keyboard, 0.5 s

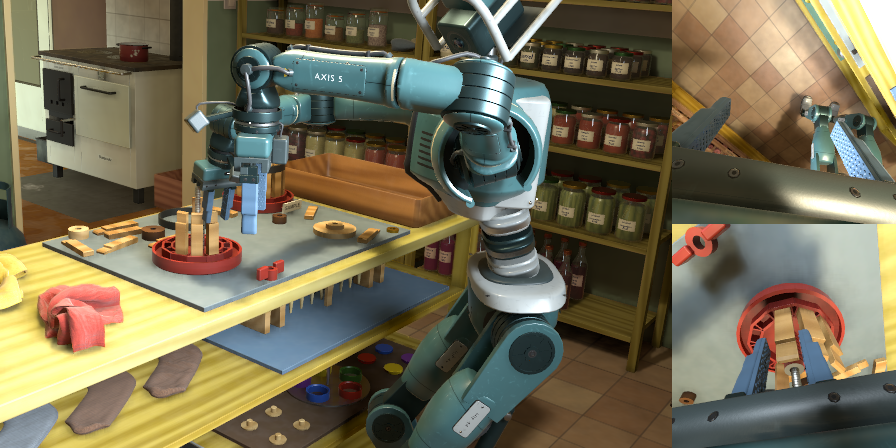R -222 510 1675, -13 98 16, -78 0 -62, 33. L -98 346 1155, 0 100 0, 2 0 100, 110. Base. Camera 1446, 2 29 96, 100 -6 0

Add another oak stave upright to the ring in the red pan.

R> d33 r27 w15 k5 e6 j1 z7
